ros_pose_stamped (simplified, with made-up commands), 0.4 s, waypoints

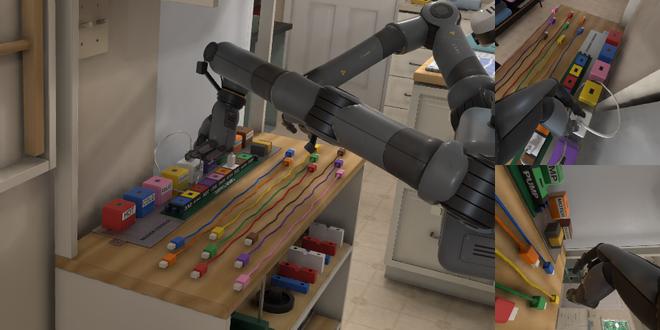R 487 -375 69, -7 -77 -64, 92 -29 25, 18, tips 17 23 124, 26 70 125, 6 44 75, -13 40 67. L 669 -81 63, 65 -7 -76, 52 -69 51, 0, tips 1 -35 122, 24 -48 124, 6 -45 63, -14 -43 57. Base. Camera 163 1356 607, 24 -91 -34, -95 -28 8
right_pose: {position: {x: 0.4869, y: -0.3746, z: 0.0685}, orientation: {x: 0.759, y: 0.493, z: -0.265, w: 0.334}}
right_gripper: {position: 0.0177}
right_thumb: {thumb_x: 0.0170, thumb_y: 0.0228, thumb_z: 0.1236}
right_index: {index_x: 0.0256, index_y: 0.0703, index_z: 0.1252}
right_middle: {middle_x: 0.0056, middle_y: 0.0437, middle_z: 0.0746}
right_ring: {ring_x: -0.0131, ring_y: 0.0400, ring_z: 0.0670}
left_pose: {position: {x: 0.6694, y: -0.0806, z: 0.0630}, orientation: {x: 0.866, y: 0.359, z: 0.304, w: 0.166}}
left_gripper: {position: 0.0000}
left_thumb: {thumb_x: 0.0013, thumb_y: -0.0353, thumb_z: 0.1220}
left_index: {index_x: 0.0235, index_y: -0.0479, index_z: 0.1240}
left_middle: {middle_x: 0.0056, middle_y: -0.0450, middle_z: 0.0634}
left_ring: {ring_x: -0.0136, ring_y: -0.0431, ring_z: 0.0567}
base: {forward: 0.0000, left: 0.0000, turn_left: 0.000}

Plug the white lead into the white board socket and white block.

right_pose: {position: {x: 0.4877, y: -0.3756, z: 0.0673}, orientation: {x: 0.759, y: 0.492, z: -0.263, w: 0.334}}
right_thumb: {thumb_x: 0.0170, thumb_y: 0.0225, thumb_z: 0.1237}
right_index: {index_x: 0.0261, index_y: 0.0703, index_z: 0.1252}
right_middle: {middle_x: 0.0056, middle_y: 0.0437, middle_z: 0.0740}
right_ring: {ring_x: -0.0131, ring_y: 0.0400, ring_z: 0.0666}
left_pose: {position: {x: 0.6691, y: -0.0821, z: 0.0660}, orientation: {x: 0.868, y: 0.356, z: 0.304, w: 0.166}}
left_thumb: {thumb_x: 0.0195, thumb_y: -0.0683, thumb_z: 0.1094}
left_index: {index_x: 0.0216, index_y: -0.0210, index_z: 0.1079}
left_middle: {middle_x: 0.0056, middle_y: -0.0450, middle_z: 0.0633}
left_ring: {ring_x: -0.0136, ring_y: -0.0430, ring_z: 0.0568}
base: {forward: -0.0001, left: 0.0000, turn_left: 0.000}
